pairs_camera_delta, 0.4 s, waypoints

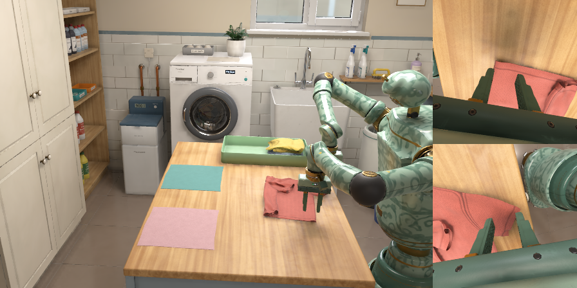R 446 145 1652, -1 93 36, 99 7 -14, 36. L 340 229 1435, -2 93 36, -99 -8 15, 36. Base. Camera 778, 1 -93 -36

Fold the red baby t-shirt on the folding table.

R: position x=+6 y=+8 z=+1 rotation rx=-0.1 ry=+0.0 rz=+0.1 | L: position x=+3 y=+5 z=+4 rotation rx=+0.1 ry=-0.1 rz=+0.1 | base forward=+0 left=+0 turn_left=+0.0
